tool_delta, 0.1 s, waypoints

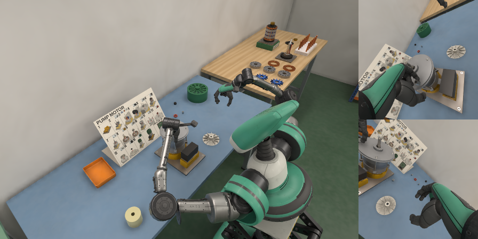R 227 794 1030, 0 100 0, -86 0 52, 47, tips 15 16 124, 24 78 126, 6 78 125, -10 40 66, -21 39 59. L -43 845 809, 1 100 0, 7 0 -100, 23, tips 15 -22 125, 15 -75 126, 6 -44 74, -10 -41 66, -21 -39 60. Base. Camera 1056, -2 66 75, 100 3 0

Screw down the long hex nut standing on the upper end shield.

R501499499500499499500t500500500i500500500m500500500r500500499l500500500 L501511500500499500496t500500500i501508499m500500500r500500500l500500500 B499500500
